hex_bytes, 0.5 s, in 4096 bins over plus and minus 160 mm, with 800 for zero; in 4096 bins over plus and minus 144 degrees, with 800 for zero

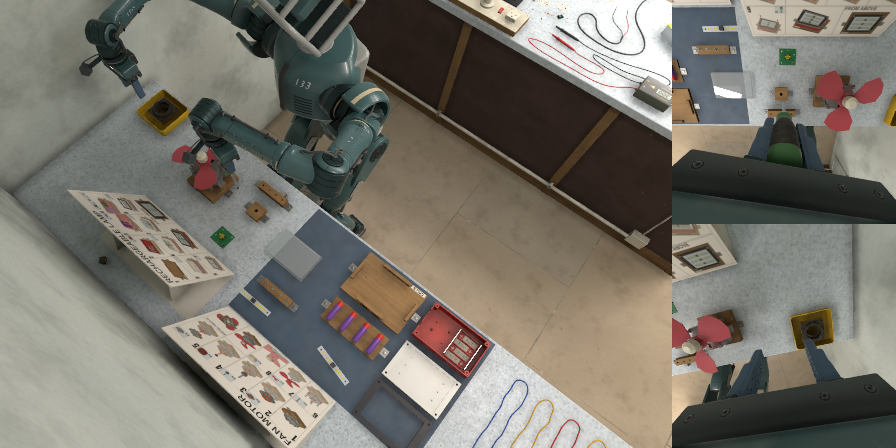R -597 1134 928, 0 100 -1, -76 1 65, 56. L -288 1093 647, 1 100 0, -60 1 80, 29. Base. Camera 1422, 0 92 40, 100 0 0

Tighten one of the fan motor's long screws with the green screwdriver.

8048467E48008008007DA8CBDA97BD800800800FDB800800800
